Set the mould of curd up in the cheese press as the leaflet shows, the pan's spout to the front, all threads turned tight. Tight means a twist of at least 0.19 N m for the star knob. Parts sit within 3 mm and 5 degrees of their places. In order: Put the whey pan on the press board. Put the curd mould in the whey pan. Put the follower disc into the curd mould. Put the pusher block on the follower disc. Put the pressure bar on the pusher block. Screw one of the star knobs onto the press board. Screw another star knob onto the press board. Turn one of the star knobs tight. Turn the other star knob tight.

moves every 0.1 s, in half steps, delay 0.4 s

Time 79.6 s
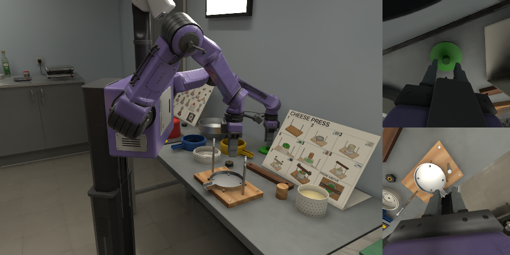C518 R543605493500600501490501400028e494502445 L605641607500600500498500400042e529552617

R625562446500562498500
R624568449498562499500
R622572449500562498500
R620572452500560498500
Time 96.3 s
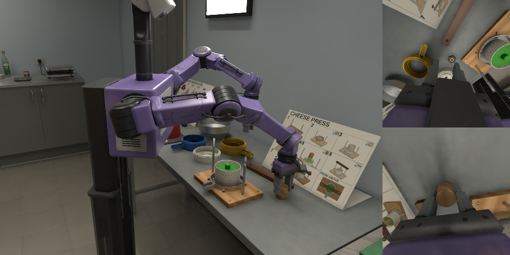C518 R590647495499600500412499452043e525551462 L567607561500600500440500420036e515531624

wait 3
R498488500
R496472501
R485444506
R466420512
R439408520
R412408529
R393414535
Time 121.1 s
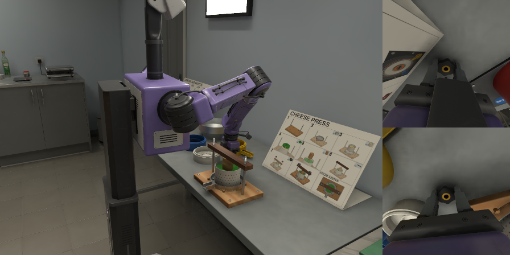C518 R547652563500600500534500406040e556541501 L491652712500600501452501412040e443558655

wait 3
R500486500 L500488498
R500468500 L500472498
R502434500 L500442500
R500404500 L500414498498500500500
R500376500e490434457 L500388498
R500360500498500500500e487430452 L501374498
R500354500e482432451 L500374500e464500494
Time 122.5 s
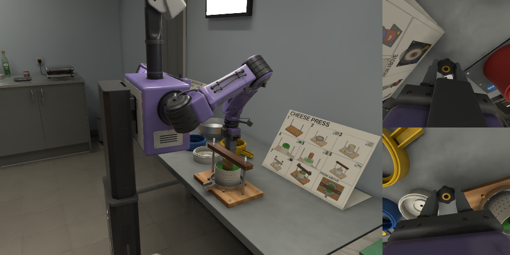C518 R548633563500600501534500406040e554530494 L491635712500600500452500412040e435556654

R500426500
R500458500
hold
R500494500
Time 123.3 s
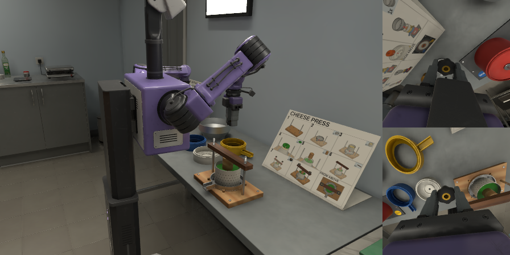C518 R547600563500600500534500406040e548516485 L491617712500600500452500412040e431555653

B486500496
B471500492
B457500488
B446501485
B439501482
B436501482
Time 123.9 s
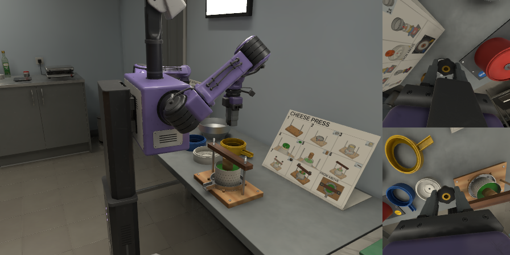C518 R546601562499600499534500406040e543516482 L490618711499600500452499412040e428555652

B439501484
B445501485
B456501488
B469500492
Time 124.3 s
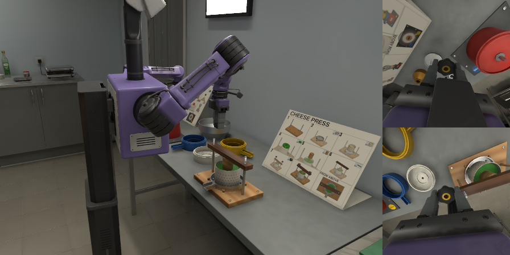C518 R526600549500600500530500405040e520516469 L476617701500600500448500414040e412555644

R506502501 B485500497
hold
hold
hold
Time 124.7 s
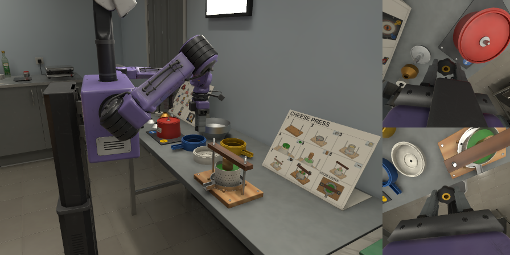C518 R507600539500600500526500403040e500516460 L464617692500600500445500417040e399555639

hold
hold
hold
hold
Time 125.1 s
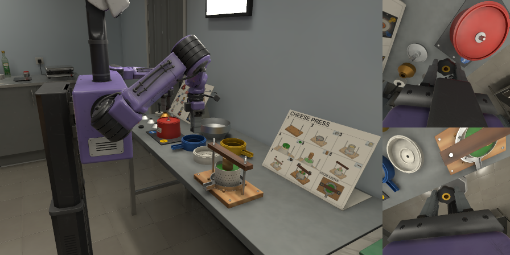C518 R506600538500600499526500403040e499516460 L463617692500600500445500417040e398555638

hold
R508500492500494500500 L506498488500496500500
R516498482500488500500 L510496473500490500500
R532498462500474500500 L520492444500480500500
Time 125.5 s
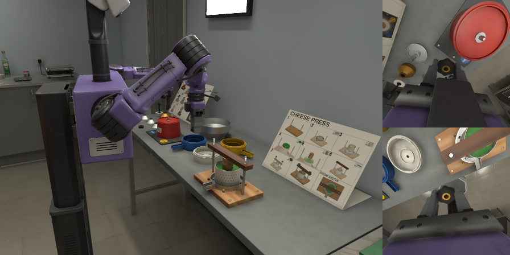C518 R505600538500600500526500403040e499516460 L462617692500600500445500417040e398555638

R552498443500462500500 L532488417500472500500
R573498424500448500500 L544486389500462500500
R588498408500438500500 L553484373500456500500
R595498398500430500500 L555482364500452500500
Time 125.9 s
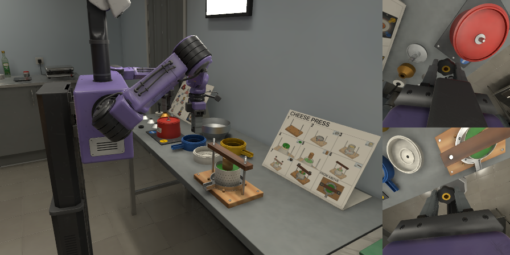C518 R507600537500600500529500404040e500517457 L464617690500600500447500415040e397556638

R599498395500428500500e522556399 L556482360498450500500
R599498395500426500500 L554482360498450500500
R599498395500428500500 L556484360498450500500
R599498395498428500500 L554484360498450500500
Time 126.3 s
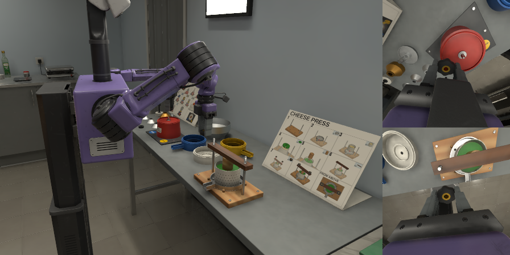C518 R519600525500600500555500417040e505522443 L471615673500600501466501406040e394560638

R597498397500428500500 L556484360498450500500
R588504408500434500500 L556484360498450500500
R574514421500444500500 L556486360498450500500e569420486
R549524448500462500500 L556486360498450500500e576420480
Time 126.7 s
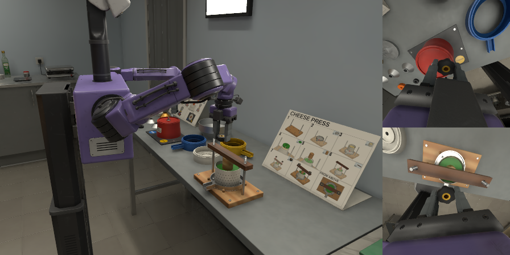C518 R535599508500600500584501446040e507531428 L480612650500600501493501400040e397554638

R528530471 L556486360498450499500e582424473
R510522490 L556484360498450499500e590422463
R501514498 L556484360500450498500e595422451
L555484358498450500500e599424440
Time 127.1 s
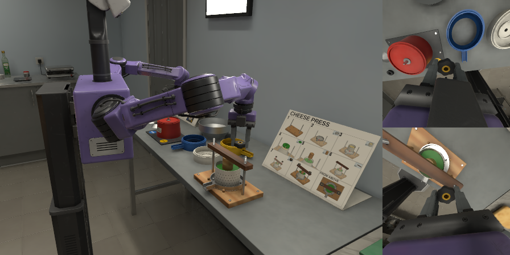C518 R549600493499600500598501479040e506538420 L488609628499600501521501402040e408541636

L557484357498450499500e599430432
L557484357498450499500e597438424
L558484359500450498500e595444414
L556484360500450500500e593452407
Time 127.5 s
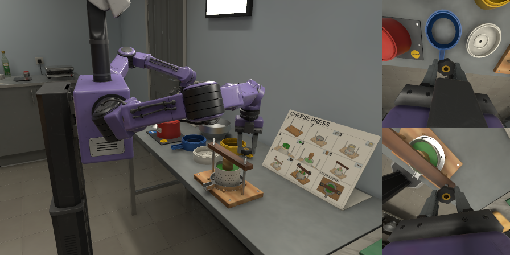C518 R551604491499600500599501484040e507540420 L497607606499600501547501412040e423528629

L558484359500450500500e590458399
L557484357498450500500e584466394
L557484357498450499500e577474390
L557484357498452499500e570482385
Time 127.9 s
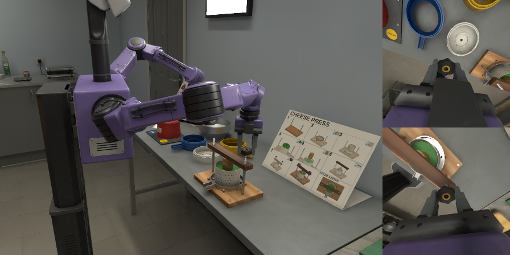C518 R551604490499600500599501484040e507540420 L505605586499600501567501426040e435520620

L558484359500452498500e565490382
L553490367500454498500e558500388
L547500382500460498500
L534516416498472499500
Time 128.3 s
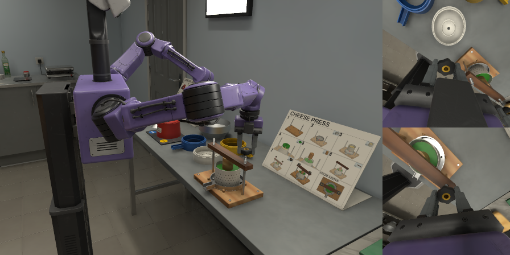C518 R551604490499600500599501484040e507540420 L515602561498600501587502451040e451513598

L519526450498484499500
L510524479
L503514493
hold
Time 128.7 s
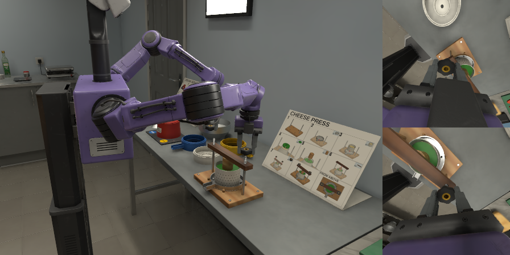C518 R551604490499600500599501484040e507540420 L522600543499600501596502471040e458513585

hold
hold
hold
hold
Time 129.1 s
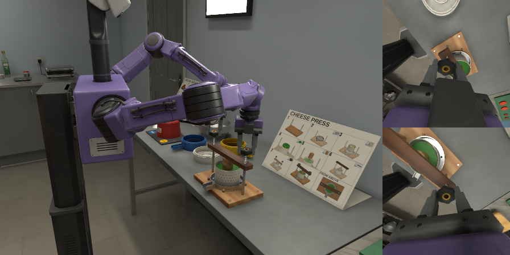C518 R551604491499600500599501484040e507540420 L525604537499600500598501478040e462515579

hold
R500502500500498498500 L502502500500498500500
R500506500 L502506500
R500516500 L502516500
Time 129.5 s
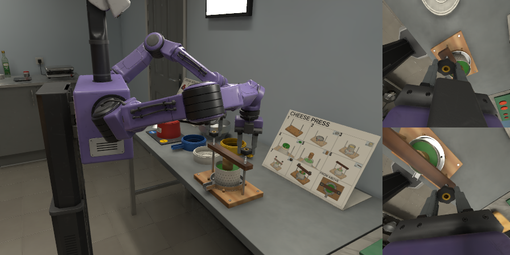C518 R551604491499600500599501484040e507540420 L525604536499600500598501478040e462515579

R502524500 L502524500
R500530500498500500500 L500530500
R500532500 L500532500
R500530500 L500530500
R500524500 L500526500
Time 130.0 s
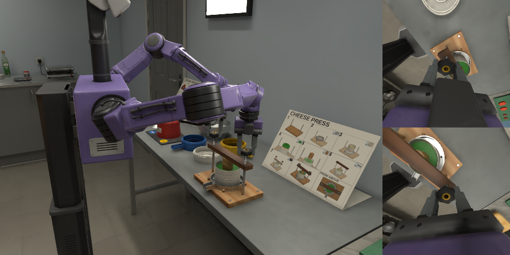C518 R551605490500600500599500485040e507540420 L525605536499600500598501479040e462515579

R500516500 L500516500
hold
L500502500
hold
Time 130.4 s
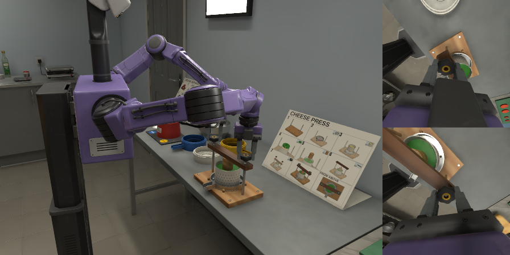C518 R551611490500600499599500485040e508542420 L525611536499600500598501479040e464517578

hold
R500502500500526500500e500504498 L500502500500526500500e506510515
R500504500500554500500 L500502500500554500500
R500504500500592500500 L500502500500592500500
R500504500500620498500 L500502500498620500500e513538546
R500504500500638498500 L500502500498638500500
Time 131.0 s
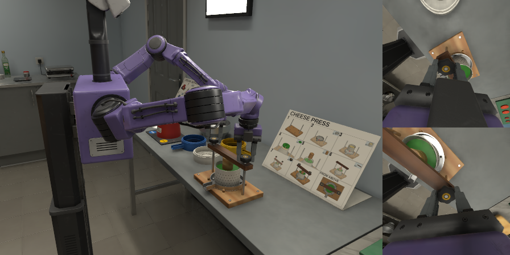C518 R551611491500600499599500483040e508542420 L525612536499600500597501477040e464518578

R500504500500646498500 L500502500498646500500e516552552
R500504500500648498500 L500502500498648500500
R500504500500650498500e491462516 L500502500498650500500e515556546
R500504500500650498500 L500502500498650500500
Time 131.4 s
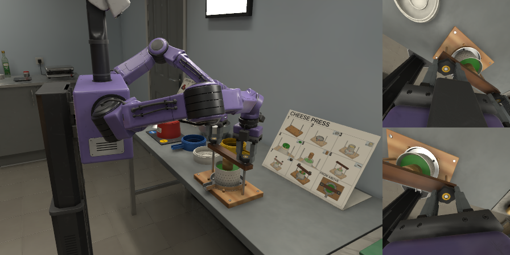C518 R551611491500600500573500432040e507539421 L525612536499600501569501427040e466523584

R500504500500650498500 L500502500499648502500e512556536
R500504500500650500500 L500502500499648502500
R500504500500650500500e488458529 L500502500499648502500e511558528
R500504500500650500500 L500502500499648502500
